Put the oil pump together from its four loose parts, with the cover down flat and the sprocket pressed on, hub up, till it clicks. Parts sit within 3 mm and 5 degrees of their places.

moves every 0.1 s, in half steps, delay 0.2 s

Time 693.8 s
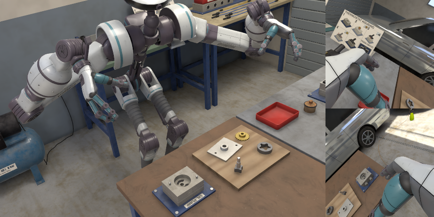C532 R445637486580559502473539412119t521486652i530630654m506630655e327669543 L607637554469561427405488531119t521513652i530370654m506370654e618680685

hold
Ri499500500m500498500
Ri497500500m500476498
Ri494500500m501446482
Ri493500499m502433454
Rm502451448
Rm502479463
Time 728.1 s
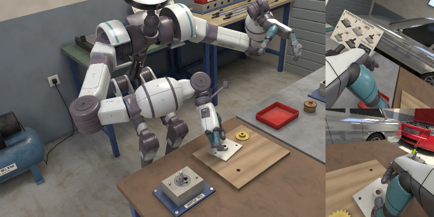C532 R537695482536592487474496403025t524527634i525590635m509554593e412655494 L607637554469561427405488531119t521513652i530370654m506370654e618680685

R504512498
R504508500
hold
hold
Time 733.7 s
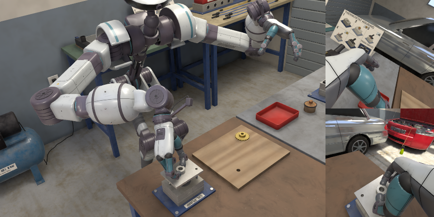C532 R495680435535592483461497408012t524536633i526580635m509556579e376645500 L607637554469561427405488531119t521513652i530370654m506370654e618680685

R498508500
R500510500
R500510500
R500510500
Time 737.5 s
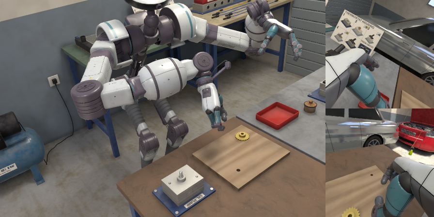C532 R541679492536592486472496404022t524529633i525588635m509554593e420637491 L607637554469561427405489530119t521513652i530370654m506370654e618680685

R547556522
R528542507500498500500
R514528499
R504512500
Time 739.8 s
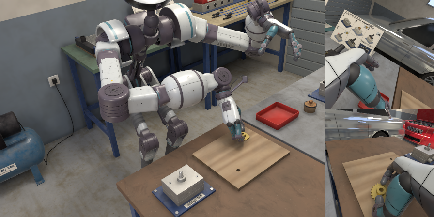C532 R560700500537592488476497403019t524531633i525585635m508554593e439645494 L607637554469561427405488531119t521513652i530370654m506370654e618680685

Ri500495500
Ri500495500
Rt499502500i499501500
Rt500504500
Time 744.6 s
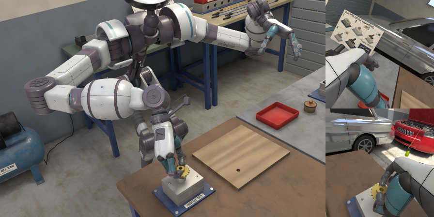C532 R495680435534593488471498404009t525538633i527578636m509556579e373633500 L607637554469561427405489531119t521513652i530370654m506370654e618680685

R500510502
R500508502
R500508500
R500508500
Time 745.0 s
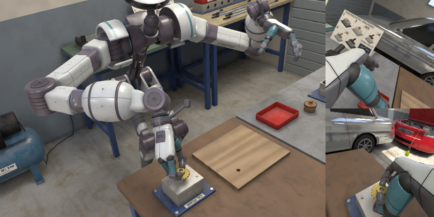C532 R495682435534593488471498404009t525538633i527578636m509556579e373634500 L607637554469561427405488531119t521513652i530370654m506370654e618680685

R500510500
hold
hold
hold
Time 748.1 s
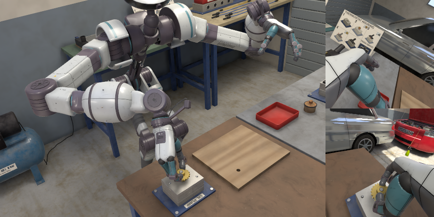C532 R495683435534593488471498404011t525537633i527580636m509556579e373635500 L607637554469561427405488531119t521513652i530370654m506370654e618680685

R474440505t500493501i499507499m500499504
R464418502t500490501i498509500m500500507
R458408496t500490500i498508500m500500507e467464516
R452406492m500500507
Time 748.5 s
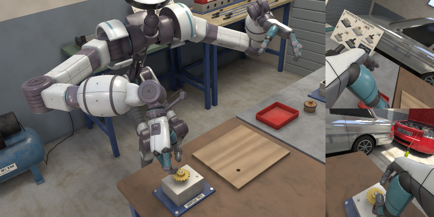C532 R491673436534593487471498404017t525533633i526585635m509555581e370633502 L607637554469561427406488531119t521513652i530370654m506370654e618680685

R453410490502500500500m500499506
R459424488m500499506
R467440488
R477462489
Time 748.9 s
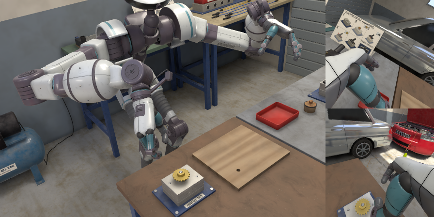C532 R482653435535593488471498404028t525525633i525591635m509555590e364626505 L607637554469560427406488531119t521513652i530370654m506370654e618680685

R486478495
R494490498
R498496498
hold
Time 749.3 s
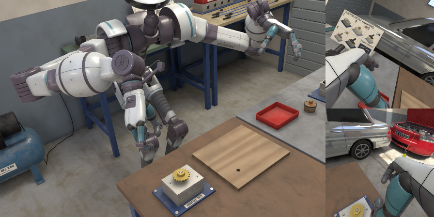C532 R477646433534593488471499404028t525525633i525591635m509555593e361624506 L607637554469561427405488531119t521513652i530370654m506370654e618680685

hold
hold
hold
hold
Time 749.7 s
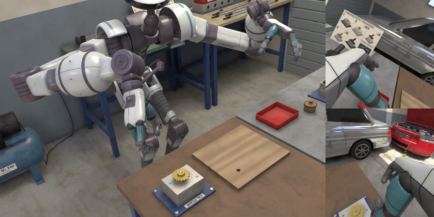C532 R477646433534593488471499404028t525525633i525591635m509555593e361624506 L607637554469561427405488531119t521513652i530370654m506370654e618680685

hold
hold
hold
hold
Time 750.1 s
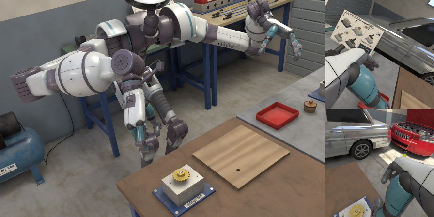C532 R477646433534593488471499404028t525525633i525591635m509555593e361624506 L607637554469561427405488531119t521513652i530370654m506370654e618680685

done
